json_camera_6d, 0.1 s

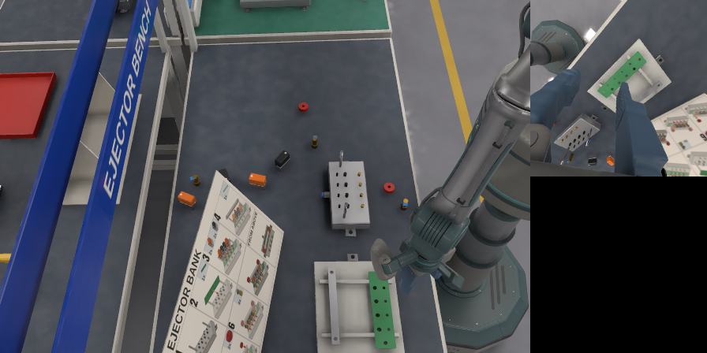R 300 229 1077, 1 58 81, -88 39 -27, 58. Base. Camera 1227, -6 -56 -83
{"arm": {"position": [0.300, 0.229, 1.077], "rotation": [0.471, 0.714, -0.518, -0.882, 0.386, -0.270], "gripper": 0.058}, "base": [0.000, 0.000, 0.000]}

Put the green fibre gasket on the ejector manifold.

{"arm": {"position": [0.260, 0.252, 1.122], "rotation": [0.194, 0.808, -0.556, -0.980, 0.134, -0.146], "gripper": 0.058}, "base": [0.000, 0.000, 0.000]}
